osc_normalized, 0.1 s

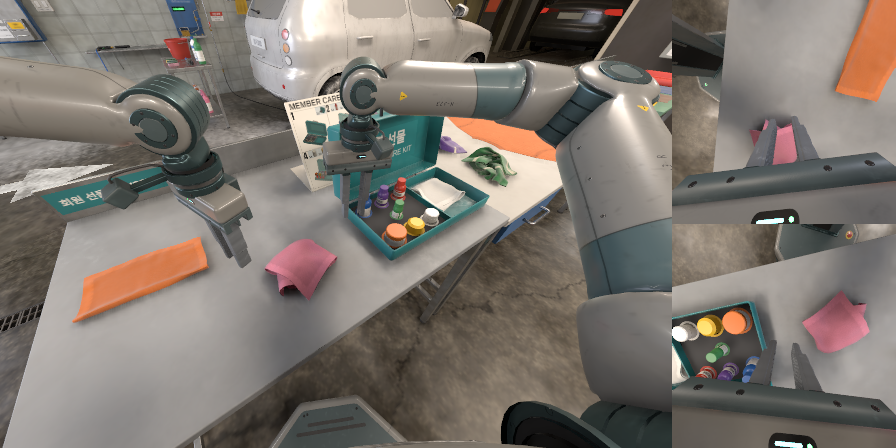R 533 -99 994, 0 0 -100, -10 100 0, 28. L 424 150 998, 0 1 -100, 67 74 1, 28. Base. Head -7 45. Camera 136 -9 1350, 70 -9 -71, -12 -99 0

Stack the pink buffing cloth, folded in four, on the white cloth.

[0.006, -0.054, 0.033, 0.002, -0.001, -0.044, 0.56, -0.020, -0.112, -0.047, 0.000, 0.001, 0.063, 0.57, 0.000, 0.000, 0.000, 0.000, 0.000]
